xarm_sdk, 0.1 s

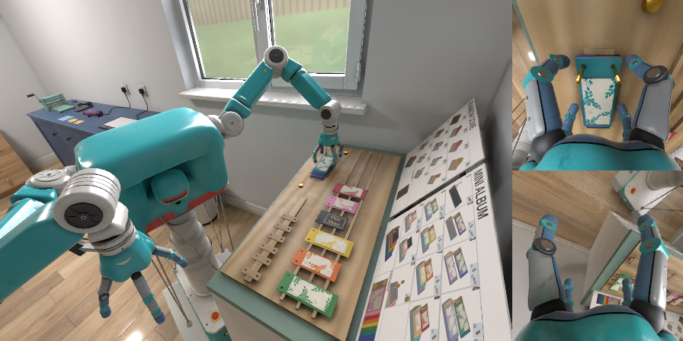R 456 -162 208, -1 -1 -100, 0 100 -1, 126, tips 0 -73 123, 72 0 123, 0 72 123, -72 0 123. L 238 627 33, -1 0 -100, 42 91 0, 99, tips 0 57 123, 56 0 123, 0 -56 123, -56 0 123. Base. Camera 814 -109 611, -70 44 -56, 60 79 -13
right.set_servo_cartesian([456.1, -162.4, 208.4, -179.5, -0.4, 180.0])
right.set_gripper_position(850)
right.move_thumb(0.0, -72.6, 123.2)
right.move_index(72.4, 0.0, 123.3)
right.move_middle(0.0, 72.4, 123.3)
right.move_ring(-72.4, 0.0, 123.3)
left.set_servo_cartesian([238.2, 627.3, 32.7, -180.0, -0.6, 155.2])
left.set_gripper_position(667)
left.move_thumb(0.0, 56.7, 123.4)
left.move_index(56.1, 0.0, 123.0)
left.move_middle(0.0, -55.7, 123.3)
left.move_ring(-55.9, 0.0, 123.3)
base.move(0.0, 0.0, 0.0)

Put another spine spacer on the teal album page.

right.set_servo_cartesian([456.0, -162.6, 208.3, -179.5, -0.4, 180.0])
left.set_servo_cartesian([238.1, 626.4, 59.4, -179.9, -0.6, 155.2])
left.set_gripper_position(738)
left.move_thumb(0.0, 62.0, 123.3)
left.move_index(61.7, 0.0, 122.9)
left.move_middle(0.0, -61.3, 123.2)
left.move_ring(-61.5, 0.0, 123.1)
base.move(-0.1, 0.0, 0.0)
